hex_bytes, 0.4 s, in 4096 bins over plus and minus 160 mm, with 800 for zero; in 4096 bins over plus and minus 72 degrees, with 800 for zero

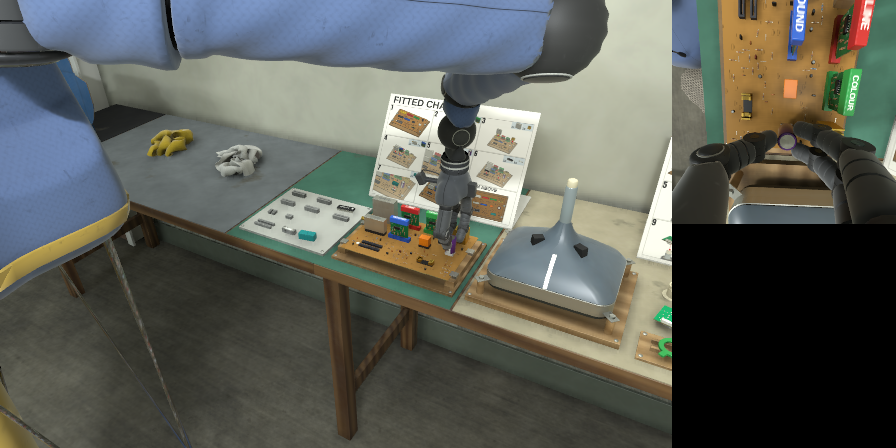R 221 684 1006, 0 100 1, 54 -1 84, 18, tips 0 -20 175, 15 21 177, -15 21 177. Base. Camera 1520, -3 53 85, 100 6 0

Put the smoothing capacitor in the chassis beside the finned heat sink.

8018006E0800800800E058007F1801800800800800800800800800800
